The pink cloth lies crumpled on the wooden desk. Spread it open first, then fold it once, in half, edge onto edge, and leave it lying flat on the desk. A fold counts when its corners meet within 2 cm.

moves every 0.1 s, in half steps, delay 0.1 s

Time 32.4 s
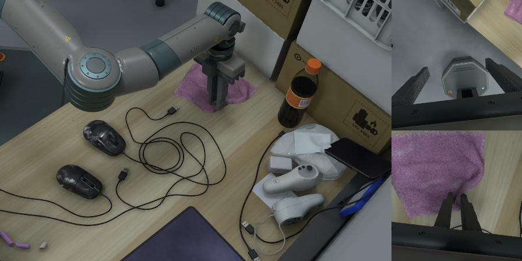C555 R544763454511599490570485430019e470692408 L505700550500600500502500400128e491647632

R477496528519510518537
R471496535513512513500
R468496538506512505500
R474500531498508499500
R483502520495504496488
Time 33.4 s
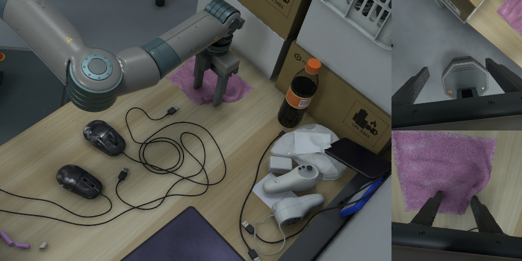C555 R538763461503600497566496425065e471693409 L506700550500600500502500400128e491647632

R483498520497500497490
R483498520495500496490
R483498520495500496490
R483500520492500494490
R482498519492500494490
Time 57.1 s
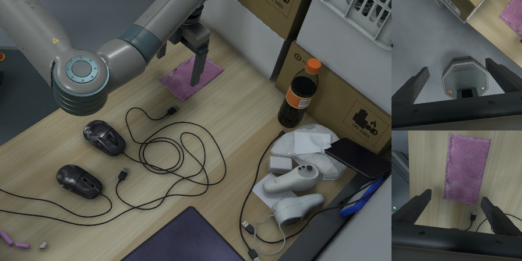C555 R518748471499600501573501431123e466689402 L505700550500600500502500400128e491647632

R554430535e551464548
R532458521
hold
R502492504
hold
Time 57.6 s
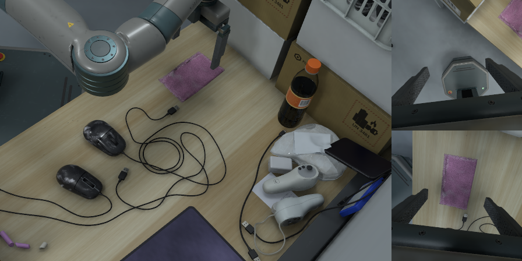C555 R527738476500600500574500432128e474682410 L506700550500600500502500400128e491647632

hold
hold
hold
hold
hold
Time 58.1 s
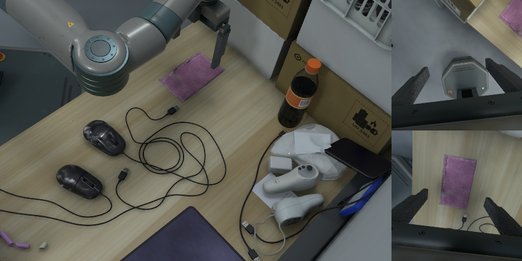C555 R527738476500600500574500432128e475682410 L505700550500600500502500400128e491647632

hold
hold
hold
hold
hold
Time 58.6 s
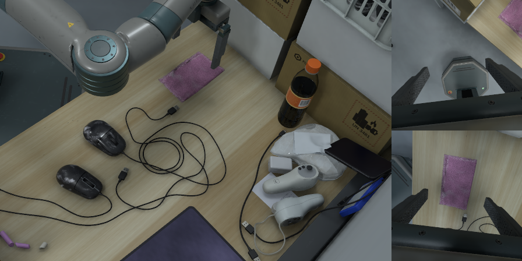C555 R527738476500600500574500432128e475682410 L505700550500600500502500400128e491647632

done
